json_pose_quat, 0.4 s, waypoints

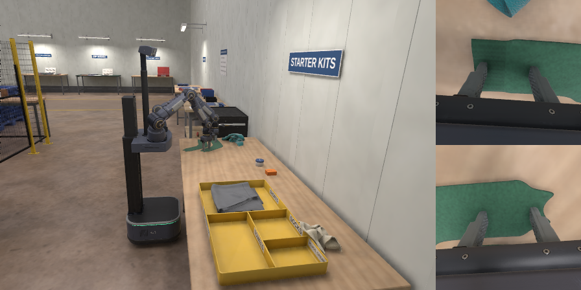R 479 -16 834, 0 0 -100, -78 -63 0, 60. L 592 239 835, -1 0 -100, 9 -100 0, 59. Base. Camera 209 -2293 1594, 15 94 -30, 99 -15 2
{"right": {"position": [0.479, -0.016, 0.834], "rotation": [0.000, 0.903, -0.430, 0.001], "gripper": 0.060}, "left": {"position": [0.592, 0.239, 0.835], "rotation": [0.001, 0.999, 0.043, -0.003], "gripper": 0.059}, "base": [0.000, 0.000, 0.000]}

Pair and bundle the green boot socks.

{"right": {"position": [0.479, -0.016, 0.833], "rotation": [0.002, 0.903, -0.429, 0.000], "gripper": 0.052}, "left": {"position": [0.592, 0.239, 0.834], "rotation": [0.001, 0.999, 0.036, -0.002], "gripper": 0.051}}
